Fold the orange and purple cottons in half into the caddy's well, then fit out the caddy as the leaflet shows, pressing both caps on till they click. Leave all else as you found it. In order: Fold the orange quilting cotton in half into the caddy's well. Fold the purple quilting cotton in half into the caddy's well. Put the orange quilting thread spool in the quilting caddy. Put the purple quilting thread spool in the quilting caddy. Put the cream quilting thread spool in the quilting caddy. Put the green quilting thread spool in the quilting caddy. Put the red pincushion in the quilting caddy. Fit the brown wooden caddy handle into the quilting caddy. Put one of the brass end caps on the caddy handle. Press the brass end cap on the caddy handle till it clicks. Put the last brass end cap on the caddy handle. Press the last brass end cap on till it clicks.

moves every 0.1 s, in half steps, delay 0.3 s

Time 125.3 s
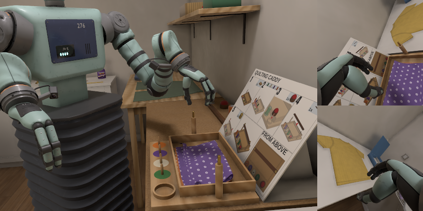C517 R451551352517597480562474426045t513510605i518568605m503568605e366554385 L529551430508600495418509556045t513490604i518431605m503432605e498553505

R500498503 L500498503
R500508503e515526519 L500510503e500512500
R500522503e531556537 L500524503e500526497
R500528503e538568544 L500528503e501536494
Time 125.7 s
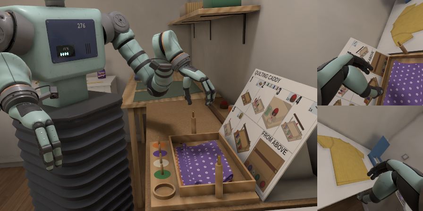C517 R451551352517597480562474426045t513510605i518568605m503568605e366554385 L529551430508600495418509556045t513490604i518431605m503432605e498553505

R501518502e541558542 L500518503e503528493
Re538536537 Le502512496
hold
hold
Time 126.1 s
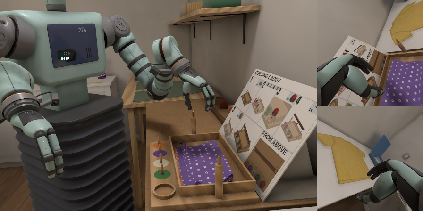C517 R451556352517597480562474426045t513510605i518568605m503568605e374566394 L529556431508600495418509556045t513490604i518431605m503432605e498559505

hold
hold
L509500523500496500500
L517502549501492502500
